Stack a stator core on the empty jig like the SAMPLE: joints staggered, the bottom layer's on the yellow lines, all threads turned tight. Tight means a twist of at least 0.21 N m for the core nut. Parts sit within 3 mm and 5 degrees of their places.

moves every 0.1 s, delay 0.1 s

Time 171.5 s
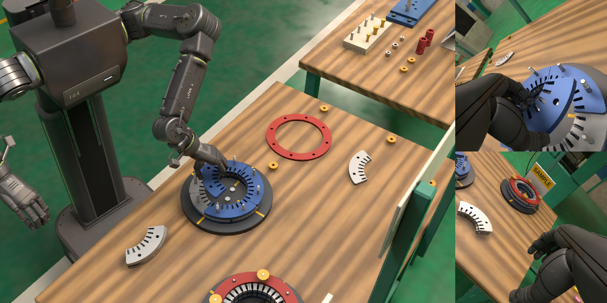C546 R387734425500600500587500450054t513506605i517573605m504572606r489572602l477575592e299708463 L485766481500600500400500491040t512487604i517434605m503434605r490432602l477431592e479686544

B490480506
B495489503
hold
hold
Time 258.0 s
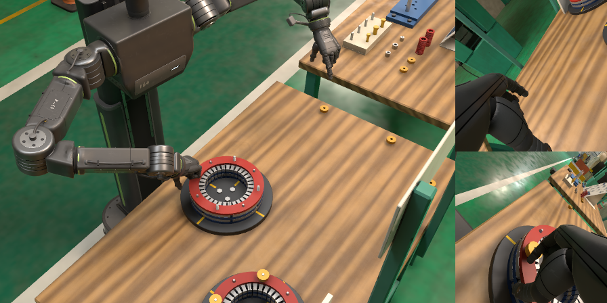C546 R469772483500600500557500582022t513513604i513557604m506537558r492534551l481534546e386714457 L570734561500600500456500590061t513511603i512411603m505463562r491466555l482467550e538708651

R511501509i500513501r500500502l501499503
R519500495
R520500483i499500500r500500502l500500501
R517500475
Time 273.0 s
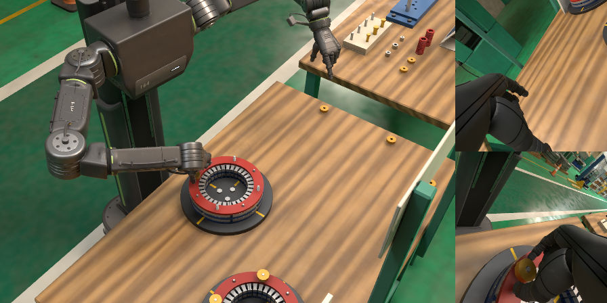C546 R476774490500600500511500599022t513515604i513563605m506537562r492534555l482533550e404717456 L570734561500600500456500590061t513511603i512411603m505463562r491466555l482467550e539709651

Ri500495500
Rt500503500i500495500
Rt500503500i500499500
Rt500504500
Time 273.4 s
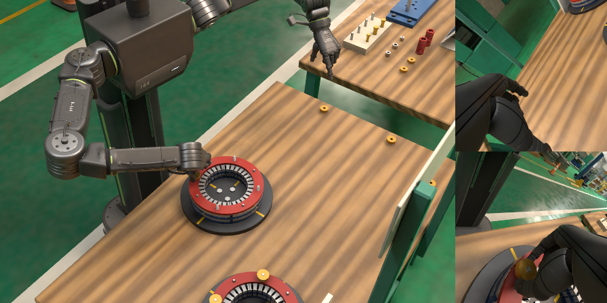C546 R476774490500600500513500599015t513519604i512558606m506537562r492534555l482533550e404717456 L570734561500600500456500590061t513511603i512411603m505463562r491466555l482467550e539709651

Rt500501500i501496499
Rt500512497i502483495m500500499r500500499l500500499
Rt502524492i504472489m500500497r500500497l500500498
R499500500500502500500t503530488i506468485
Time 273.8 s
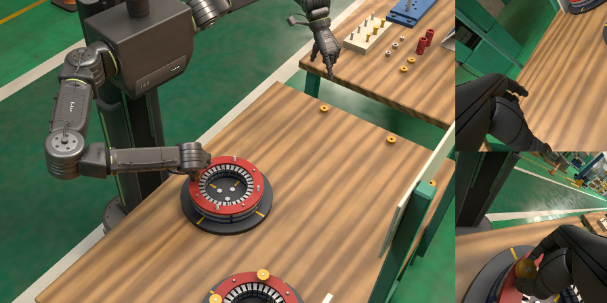C546 R476774490500600500513500599013t513521604i513557605m506537562r492534555l482533550e404717456 L570734561500600500456500590061t513511603i512411603m505463562r491466555l482467550e539709651

R499500500500510500500m500500497r500500498l501500498
R498500500500519500500t504530487i504469485m500500497r500500498l501501498
R499499500499526499500r500500498
R499499499500528499500m500500497r500500498l500500498
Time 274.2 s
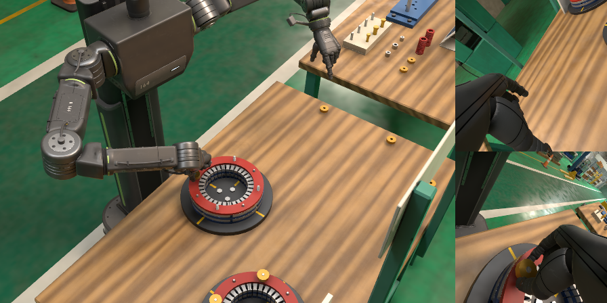C546 R476774490500600500524500597012t512522604i513556605m506537557r492534551l483534547e402717456 L570734561500600500456500590061t513511603i512411603m505463562r491466555l482467550e539709651

R499499499500529499500
R499499499500528500500m500500498r499500498l500500498e481495501
R499499500500524500500
R499499500500519500500m500501498r500501498l500501498
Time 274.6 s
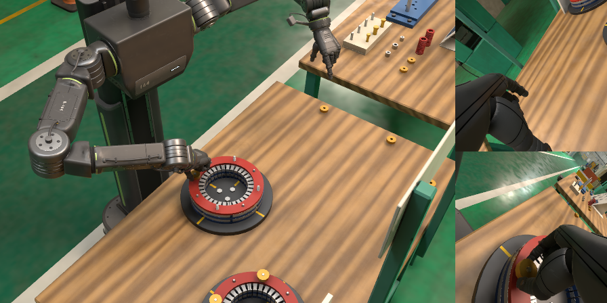C546 R476774490500600500553500585012t511522604i513556605m506537555r492534549l482534545e395716456 L570734561500600500456500590061t513511603i512411603m505463562r491466555l482467550e539709651

R499500499500516499500
R499500499500514500500
R499499499500514500500t507530487r500501499l500501499
R499499499500513500500
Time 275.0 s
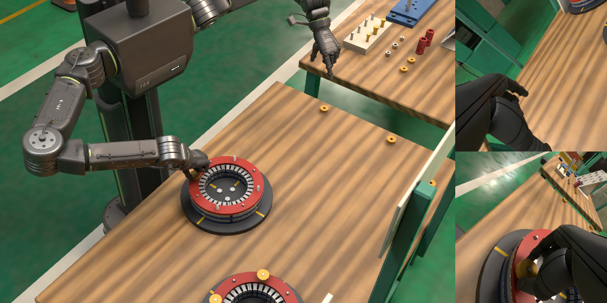C546 R476774490500600500568500574012t510522604i514556605m506538553r492535548l482534543e391715456 L570734561500600500456500590061t513511603i512411603m505463562r491466555l482467550e539709651

R499499499500513500500
R499499499500513499500t509530487r499501500e495494500
R499499499500513500500
R499499499500514500500
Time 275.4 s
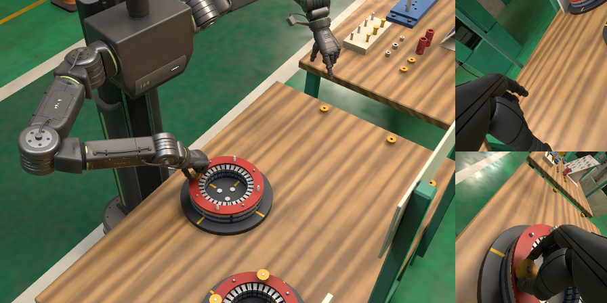C546 R476774490500600500577500563012t511522604i514556605m506538553r492536547l482535542e389714456 L570734561500600500456500590061t513511603i512411603m505463562r491466555l482467550e539709651

R499499499500514500500
R498499499499514500500
R499499499499513500500
R499499499499513500500
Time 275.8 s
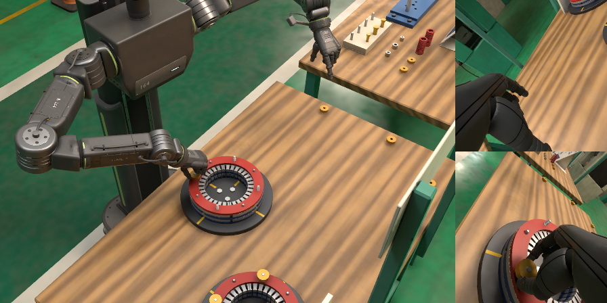C546 R476774490500600500586500551012t511522604i514556605m506538553r491536547l482535542e387713457 L570734561500600500456500590061t513511603i512411603m505463562r491466555l482467550e539709651

R499500499500513500500
R498500499500514499500
R498499499500514499500t510530487
R498499499500514500500
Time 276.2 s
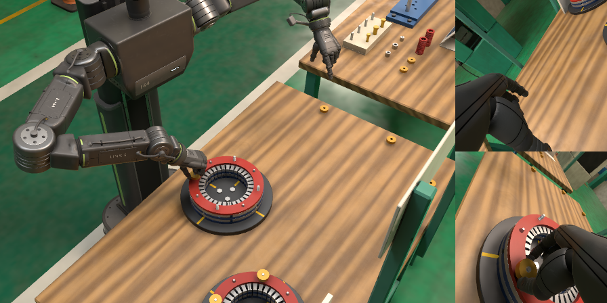C546 R476774490500600500592500540012t511522604i514556605m506538553r491536547l482535542e386712457 L570734561500600500456500590061t513511603i512411603m505463562r491466555l482467550e539709651

R499499499500514500500
R499499499500513500500
R498499499499511500500
R498499500499508500500
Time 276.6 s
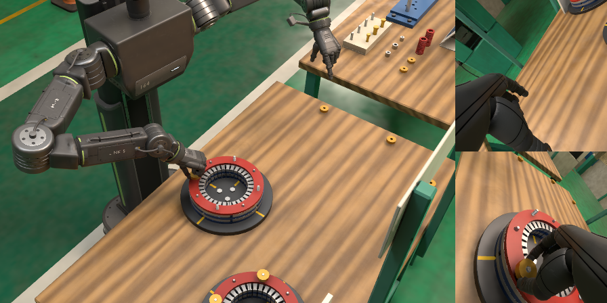C546 R476774490500600500596500526012t511522604i514556605m506538553r491536547l482535542e385713457 L570734561500600500456500590061t513511603i512411603m505463562r491466555l482467550e539709651

R498500500500506500500
R498500500500505500500t511531487
R498499499500505500500
R498499499500505500500
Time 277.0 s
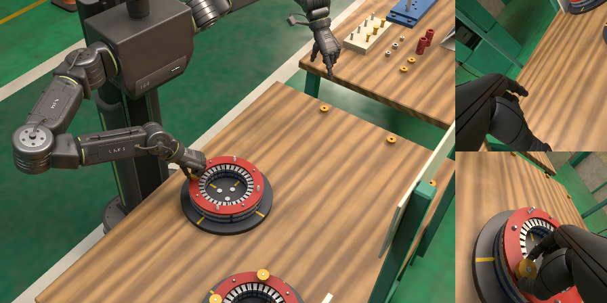C546 R476774490500600500598500519012t511522604i514556605m506538553r491536547l482535542e385714457 L570734561500600500456500590061t513511603i512411603m505463562r491466555l482467550e539709651

R498499499500505500500t512531486i504469486
R498500500500505500500
R498500500500505500500
R498500500500505500500
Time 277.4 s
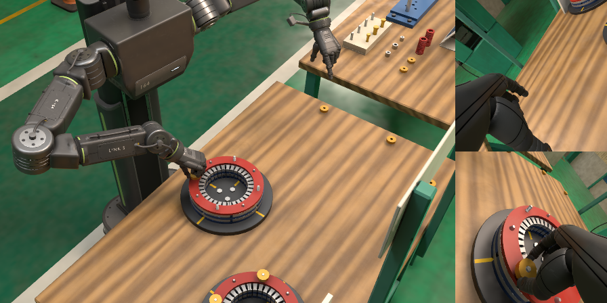C546 R476774490500600500599500514012t511522604i514556606m506538553r491536547l482535542e385714457 L570734561500600500456500590061t513511603i512411603m505463562r491466555l482467550e539709651

R498499500500505500500
R498499500499505500500t513531486
R498499500500505500500
R499500500500506500500
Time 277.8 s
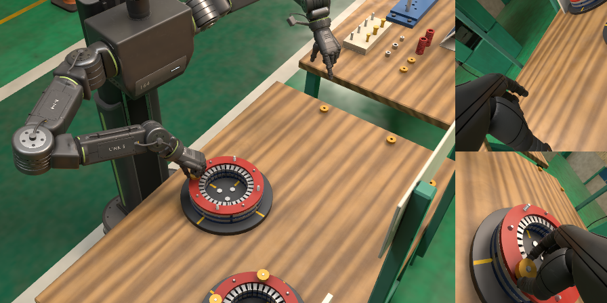C546 R476774490500600500600500510012t511522604i514556606m506538553r491536547l482535542e385715457 L570734561500600500456500590061t513511603i512411603m505463562r491466555l482467550e539709651

R498500500500506500500
R498500500500506500500
R498499500500505500500
R498499500500505500500
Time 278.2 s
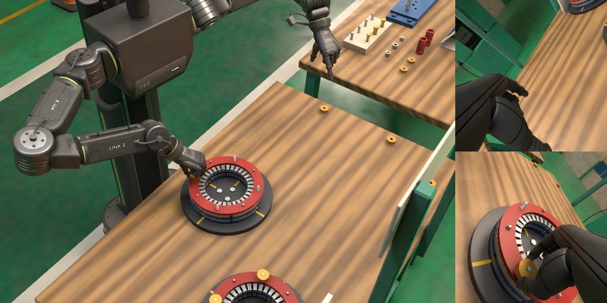C546 R476774490501600500600499504012t512522604i514556606m506538553r491536547l482535542e385715457 L570734561500600500456500590061t513511603i512411603m505463562r491466555l482467550e539709651

R498500500500505500500t514531486i505469486
R499500500500505500500
R499500500500505500500
R498499500500505500500i506470487
